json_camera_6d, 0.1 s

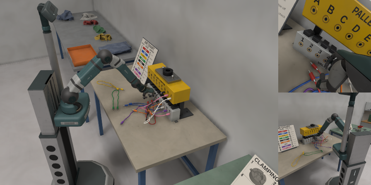R 81 45 2013, 1 73 68, 94 -24 24, 15, tips 17 26 106, 17 68 108, 7 44 74. Base. Camera 2060, -1 -83 -56
{"arm": {"position": [0.081, 0.045, 2.013], "rotation": [-0.344, -0.635, 0.692, 0.939, -0.244, 0.243], "gripper": 0.015, "thumb": [0.017, 0.026, 0.106], "index": [0.017, 0.068, 0.108], "middle": [0.007, 0.044, 0.074]}, "base": [0.000, 0.000, 0.000]}

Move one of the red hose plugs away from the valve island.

{"arm": {"position": [0.079, 0.056, 2.029], "rotation": [-0.257, -0.709, 0.656, 0.966, -0.188, 0.175], "gripper": 0.015, "thumb": [0.017, 0.025, 0.107], "index": [0.017, 0.068, 0.108], "middle": [0.007, 0.044, 0.074]}, "base": [0.000, 0.000, 0.000]}
